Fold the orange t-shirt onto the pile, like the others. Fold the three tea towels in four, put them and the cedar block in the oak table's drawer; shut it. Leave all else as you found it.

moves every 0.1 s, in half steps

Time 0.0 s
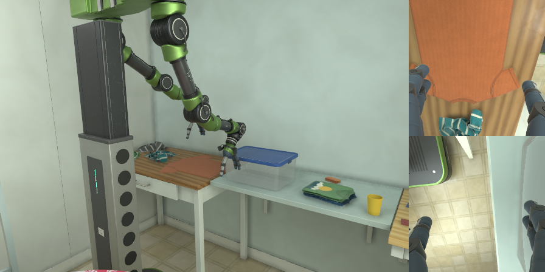C511 R532629639500600500566500575126t500425646i512574647m488574647e490541591 L483597734500600500434500425126t500575645i512426647m488426647e437509690

R499498498 L495496496t500499500i500501500m500501500
R495500496 L495506491503506498500
R492500491502500499500t500501500i500499500m500499500 L495522484507516496500
R486502485503500498500 L494538474510526494500t500497501i500502501m500502501
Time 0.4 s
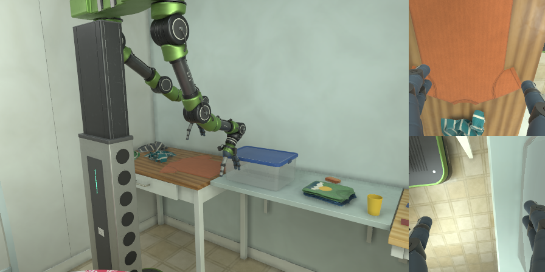C511 R531629639500600500566500575126t500426646i512573647m488573647e490541591 L483599733501600502431502428126t500574646i512427647m488427647e436511688

R485502483504500495500 L493542469513530495500t500499500i500501500m500501500
R485500483504502495500 L491542466513532495500t500497501i500503501m500503501
R487500482504502495500 L490538464513532495500t500489504i500509503m500509503
R488500484505502497500 L487536463511532496500t500496501i500503501m500503501
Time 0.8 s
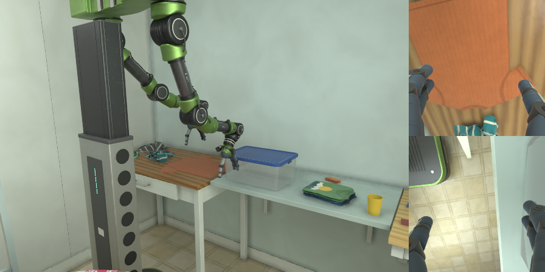C511 R529629636503600503566496575126t500426646i512572647m488572647e486544587 L482606728505600508419509442118t500568648i512432648m488432648e431522680

R488500484505502497500 L486532462512532497500t500485504i500511503m500511503
R489498486505502497500t500503501i500498501m500498501 L485528463511532498500t500500499i500500499m500500499
R488498484504502495500t500508503i500494502m500494502 L483524459511532498500t500483502i500513502m500513502
R489498486504502495500t500504501i500497501m500497501 L480520458511532498500t500506497i500495498m500495498
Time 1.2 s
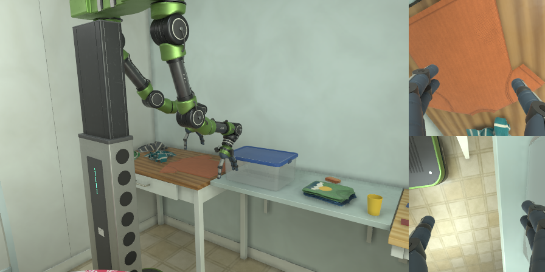C511 R528629634505600505567493574122t500431647i512570648m488570648e482545582 L480611722508599513410513458100t500557649i512440650m488440650e426531671

R489498486504502495500t500509503i500493502m500493502 L479518457511532498500t500492501i500506501m500506501
R490494487505502497500t500499500i500501500m500501500 L477514458511532498500t500512496i500491497m500491497
R490494487505504497500t500507501i500494501m500494501 L477512458509532499500t500500499i500500499m500500499
R493494488505504497500t500497499i500502499m500502499 L474508457509530499500t500509496i500495497m500495497
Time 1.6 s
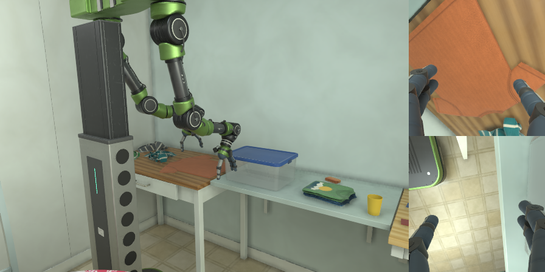C511 R526629632507599508568490573113t500435648i512566649m488566649e479547579 L476613715512598517404516476109t500562647i512436648m488436648e418538662

R494494490504504495500t500507501i500494501m500494501 L474506457509530499500t500495500i500504500m500504500
R495494491504504495500t500497499i500503499m500503499 L473502455510530501500t500503499i500497499m500497499
R495492491505504497500t500508501i500494501m500494501 L473500455508530502500t500502499i500499499m500499499
R495492491505506497500t500497499i500502499m500502499 L472496456508530502500i500499499m500499499
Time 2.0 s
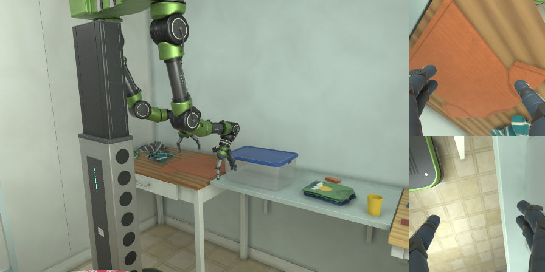C511 R526628630509599510569486571108t500438649i512564649m488564649e477548576 L472614708514597519401516494112t500564646i512435647m488435647e410543653

R495490491508510498500t500510501i500492501m500492501 L472494456508530502500t500501499i500499499m500499499
R494490494508512498500t500497499i500502499m500502499 L471492459508530502500t500497500i500501500m500501500
R494490494507516500500t500510501i500493501m500493501 L471492459507528503500t500499500
R494490494507518500500t500495498i500503499m500503499 L471490459505528501500t500497501i500503501m500503501
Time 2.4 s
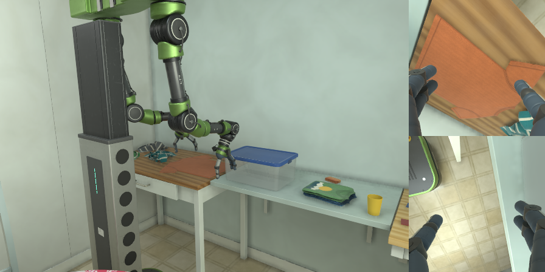C511 R525626630511598514574483565101t500442649i512560649m488560649e474548573 L468612702517596521402514511110t500564645i512436647m488436647e402546647

R495490496508520502500t500507500i500494500m500494500 L471488459507528503500t500499500i500501500m500501500
R494490494508522502500t500494498i500503499m500503499 L471486459507528503500t500497500i500502500m500502500
R494490494509524504500t500507500i500494500m500494500 L472484461507528503500t500488501i500508501m500508501
R497488495509526504500t500495498i500504498m500504498 L472482461505528504500t500497500i500502500m500502500
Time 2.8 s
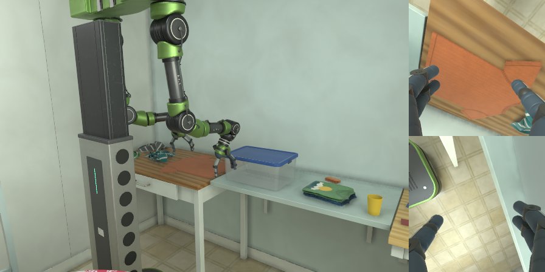C511 R524625629511598516581481556101t500441648i512560649m488560649e472549570 L464611696518596521404513525103t500559646i512439647m488439647e393548641

R497486495509528504500t500494498i500505498m500505498 L475480462505528504500t500489501i500509501m500509501
R497486495509528504500i500505498m500505498 L475480462505528504500t500505499i500499499m500499499
R497486495509530504500t500497499 L476480463505528504500t500504499i500500499m500500499
R497486495509530507500t500502500i500498500m500498500 L476480463505526504500
